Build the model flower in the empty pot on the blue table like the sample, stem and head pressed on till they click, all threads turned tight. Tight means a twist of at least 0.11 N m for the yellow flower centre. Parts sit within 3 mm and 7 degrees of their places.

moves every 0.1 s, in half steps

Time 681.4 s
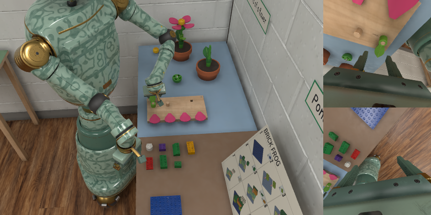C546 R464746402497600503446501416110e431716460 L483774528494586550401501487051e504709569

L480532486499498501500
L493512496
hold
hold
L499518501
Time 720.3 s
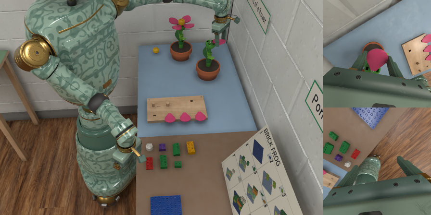C546 R464746402497600503446501416110e431716459 L575732585507599492438498421056e505672616

L499508499
L500510497
L499512501
L497510503
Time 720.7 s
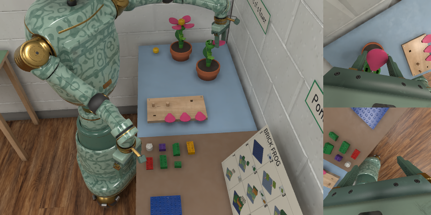C546 R464746402497600503446501416110e431716459 L575734585507599492438498421056e504673616

L499508501
L500502500
hold
hold
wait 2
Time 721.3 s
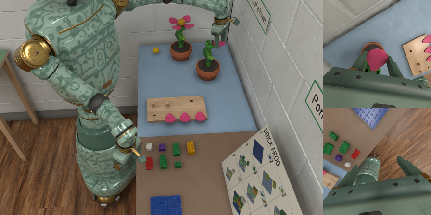C546 R464746402497600503446501416110e431716459 L575735585507599492438498421056e504673616

L499506501
L499512501
hold
hold
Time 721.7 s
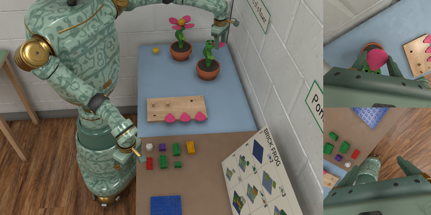C546 R464746402497600503446501416110e431716459 L575736585507599492438498421056e504673616

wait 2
L499500499
L499500499501500499516
hold
L499498501500500500500
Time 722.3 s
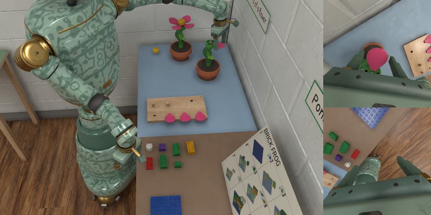C546 R464746402497600503446501416110e431716459 L575737585508599493438499421072e504673616

hold
hold
hold
L499480499
L499460499
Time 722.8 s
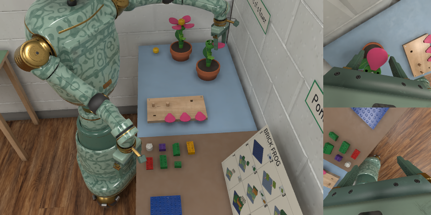C546 R464746402497600503446501416110e431716459 L575736585507599493438499421072e504673616

L500450500
L497450497
L485452483500506500500
L470456465501512501500
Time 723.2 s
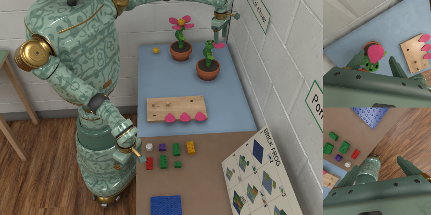C546 R464746402497600503446501416110e431716459 L574725584508599492437499422072e504670617

L449476440501518501500
L435498424503522503500
L430518417503524503500
L432528418503522503500
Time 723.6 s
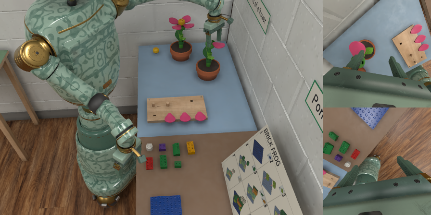C546 R464746402497600503446501416110e431716459 L562723570506600494426500432072e503669619

L430536417502522504500
L433540419500522503500
L433546419501522501500
L436548422501522501500
